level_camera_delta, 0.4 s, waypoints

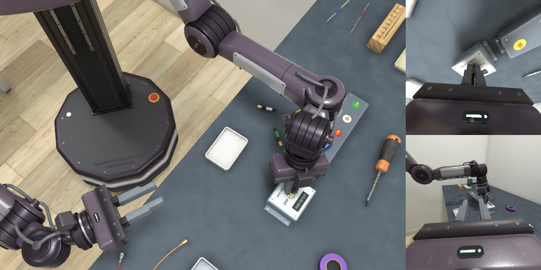R -92 674 166, 89 0 46, 46 -12 -88, 24. L 205 818 218, 4 96 -27, 99 1 17, 7. Camera 869, 0 92 40, 100 0 0

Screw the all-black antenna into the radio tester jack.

R499500500500500500500 L508500496499597500493
